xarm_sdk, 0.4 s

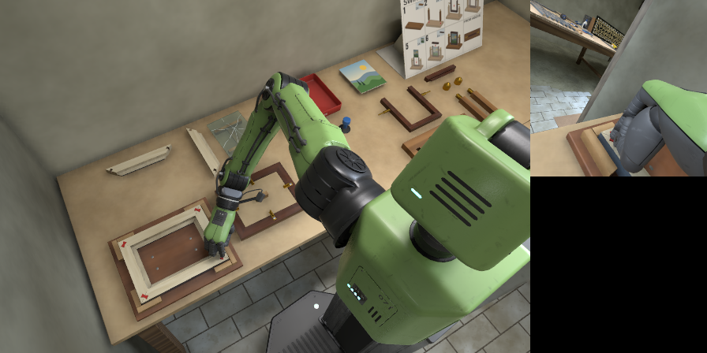R 213 -364 866, 25 26 -93, 80 49 35, 0, tips 21 44 81, 17 46 124, 6 43 74, -10 40 66. Base. Camera 357 50 1922, -31 -45 -84, -83 56 1
arm.set_servo_cartesian([213.0, -363.8, 865.9, 159.6, -4.9, 123.1])
arm.set_gripper_position(0)
arm.move_thumb(20.7, 44.2, 80.7)
arm.move_index(17.4, 46.3, 124.0)
arm.move_middle(6.0, 43.3, 74.3)
arm.move_ring(-10.1, 39.8, 66.3)
base.move(0.0, 0.0, 0.0)

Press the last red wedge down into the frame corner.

arm.set_servo_cartesian([213.4, -365.1, 874.1, 160.6, -5.2, 127.6])
arm.move_thumb(21.0, 44.2, 81.1)
arm.move_index(16.5, 48.8, 125.2)
arm.move_middle(6.6, 43.4, 75.0)
arm.move_ring(-10.2, 39.8, 66.2)
